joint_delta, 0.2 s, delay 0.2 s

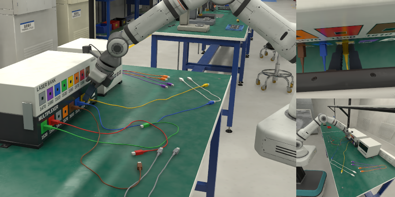R joints -33 48 78 -11 24 18, 704 392 67, 46 20 -86, 40 -92 0, 11. Torso joints 421. Base. Camera -304 1319 521, 59 -74 -32, -78 -63 3

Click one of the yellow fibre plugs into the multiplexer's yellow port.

R500499501500500500517 B500500500
